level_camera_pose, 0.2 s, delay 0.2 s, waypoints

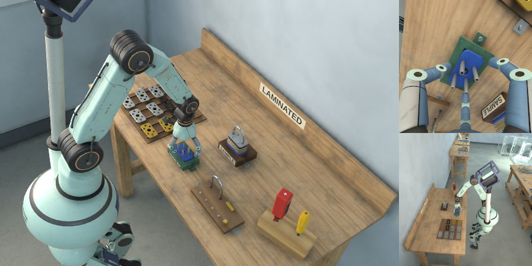R 2 1268 1151, 0 100 0, 86 0 52, 85, tips 0 -38 146, 49 28 147, -49 29 147. Base. Camera 1317, 4 71 70, 100 -5 0
R501817538500600500586500552085t500500500i500500500m500500500 B500500500

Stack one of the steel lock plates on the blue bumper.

R496807547500600500586500552084 B499500500
